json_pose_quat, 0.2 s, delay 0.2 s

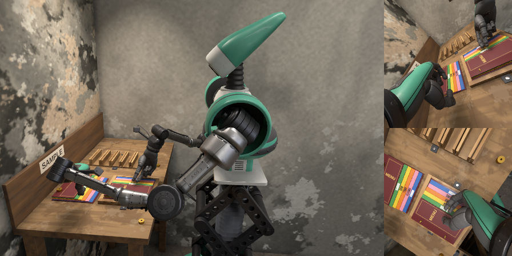R 391 -2 917, 32 76 -57, 13 -63 -77, 16, tips 14 31 124, 22 63 125, 5 62 125, -10 43 58, -22 41 52. L 544 136 949, 5 -26 -96, -15 95 -26, 17, tips 17 -25 106, 17 -70 108, 6 -43 75, -10 -40 66, -21 -39 60. Base. Camera 144 908 1500, 2 -94 -35, -100 -4 6
{"right": {"position": [0.391, -0.002, 0.917], "rotation": [0.430, -0.886, 0.012, -0.175], "gripper": 0.016, "thumb": [0.014, 0.031, 0.124], "index": [0.022, 0.063, 0.125], "middle": [0.005, 0.062, 0.125], "ring": [-0.010, 0.043, 0.058], "little": [-0.022, 0.041, 0.052]}, "left": {"position": [0.544, 0.136, 0.949], "rotation": [0.013, -0.077, 0.988, -0.132], "gripper": 0.017, "thumb": [0.017, -0.025, 0.106], "index": [0.017, -0.070, 0.108], "middle": [0.006, -0.043, 0.075], "ring": [-0.010, -0.040, 0.066], "little": [-0.021, -0.039, 0.060]}, "base": [0.000, 0.000, 0.000]}

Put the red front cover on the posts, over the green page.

{"right": {"position": [0.404, -0.014, 0.922], "rotation": [0.367, -0.905, -0.120, -0.179], "gripper": 0.022, "thumb": [0.015, 0.028, 0.124], "index": [0.024, 0.065, 0.125], "middle": [0.006, 0.065, 0.125], "ring": [-0.010, 0.040, 0.065], "little": [-0.021, 0.040, 0.059]}, "left": {"thumb": [0.017, -0.024, 0.106], "ring": [-0.010, -0.041, 0.066]}}
